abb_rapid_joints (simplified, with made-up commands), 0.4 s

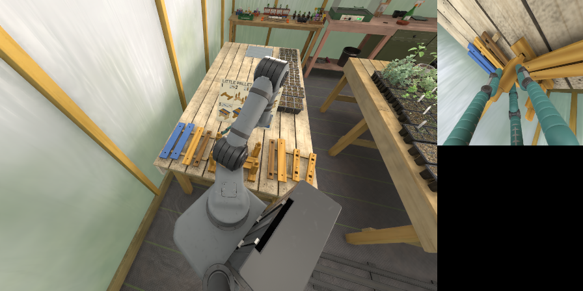R joints 50 32 40 134 50 49 81, 368 -292 128, 56 32 -76, -63 -43 -64, 38. Torso joints 787. Base. Camera -9 116 833, 41 -42 -81, -72 -70 0
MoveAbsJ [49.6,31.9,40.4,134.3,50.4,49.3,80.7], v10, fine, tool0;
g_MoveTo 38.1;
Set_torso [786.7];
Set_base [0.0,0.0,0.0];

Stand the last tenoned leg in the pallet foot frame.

MoveAbsJ [50.6,32.4,43.2,133.7,50.7,51.3,80.3], v30, fine, tool0;
g_MoveTo 29.4;
Set_base [-0.2,-0.1,0.0];
